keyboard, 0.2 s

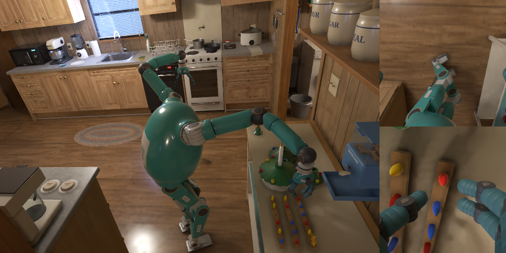R 416 929 800, 0 100 0, 99 0 15, 31, tips 0 -25 146, 12 23 146, -12 23 147. L -124 730 1826, 0 100 0, 99 0 -14, 126, tips 0 75 145, 12 -74 147, -12 -74 147. Base. Camera 1000, -6 53 85, 99 12 0

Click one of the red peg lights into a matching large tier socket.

R> f14 w1 x11 thumb 0 6 1 index 0 -5 0 middle 0 -6 0
